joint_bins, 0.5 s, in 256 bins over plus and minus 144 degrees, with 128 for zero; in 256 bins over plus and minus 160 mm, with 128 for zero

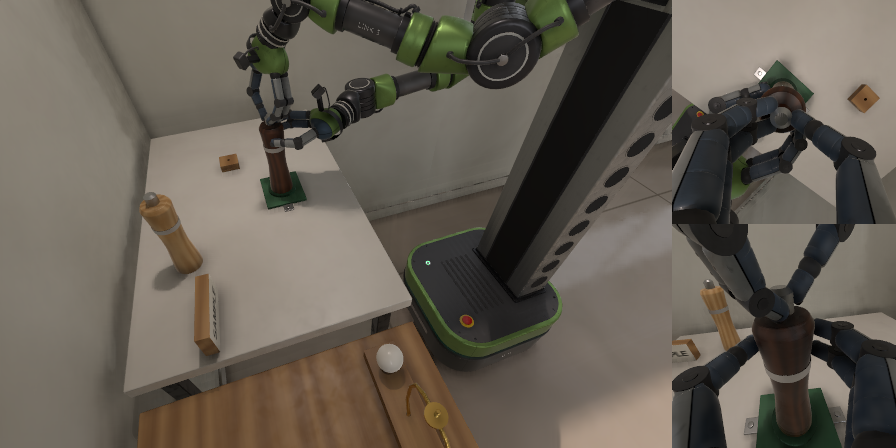R joints -2 -4 89 91 -34 -1, 656 -157 165, 99 -8 -8, -8 -100 0, 45, tips 0 -31 144, 12 32 146, -12 31 146. L joints -36 40 67 2 -65 155, 661 -162 212, 19 14 -97, 57 -82 -1, 11, tips 0 14 144, 12 -14 146, -12 -14 145. Torso joints 669. Base. Camera 724 511 564, -20 -66 -73, -95 32 -3

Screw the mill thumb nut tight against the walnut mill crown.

141 140 114 125 88 124 61 128 126 130 128 128 128 128 128 128 135 135 115 156 105 72 0 128 123 125 128 132 126 128 132 126 128 128 128 128
